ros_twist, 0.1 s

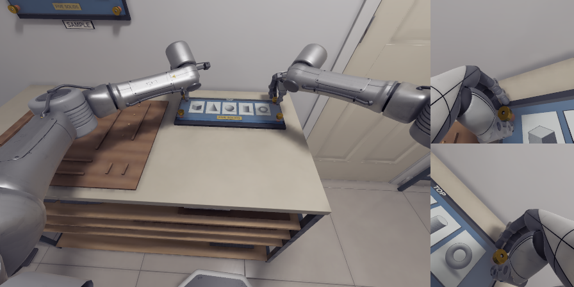R 822 -173 47, 0 -1 -100, 96 27 -1, 30, tips 15 28 134, 26 74 136, 7 74 135, -10 43 71. L 805 210 49, 0 -1 -100, -89 -45 1, 30, tips 15 -28 134, 26 -74 135, 7 -74 135, -11 -44 71. Base. Camera 135 8 508, 66 7 -75, 11 -99 0

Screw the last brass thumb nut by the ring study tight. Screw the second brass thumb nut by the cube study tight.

right_twist: {linear: {x: 0.002, y: -0.007, z: 0.001}, angular: {x: -0.04, y: 0.03, z: 1.56}}
right_gripper: {position: 0.025}
right_thumb: {thumb_x: 0.009, thumb_y: 0.026, thumb_z: 0.000}
right_index: {index_x: 0.000, index_y: -0.030, index_z: 0.000}
right_middle: {middle_x: 0.000, middle_y: -0.021, middle_z: 0.000}
right_ring: {ring_x: 0.000, ring_y: 0.000, ring_z: 0.000}
left_twist: {linear: {x: 0.005, y: 0.001, z: 0.002}, angular: {x: 0.04, y: -0.01, z: 1.60}}
left_gripper: {position: 0.025}
left_thumb: {thumb_x: 0.001, thumb_y: -0.028, thumb_z: 0.001}
left_index: {index_x: 0.005, index_y: 0.027, index_z: 0.000}
left_middle: {middle_x: 0.000, middle_y: 0.028, middle_z: -0.003}
left_ring: {ring_x: 0.000, ring_y: 0.000, ring_z: 0.000}
cmd_vel: {linear: {x: 0.000, y: 0.000}, angular: {z: 0.00}}
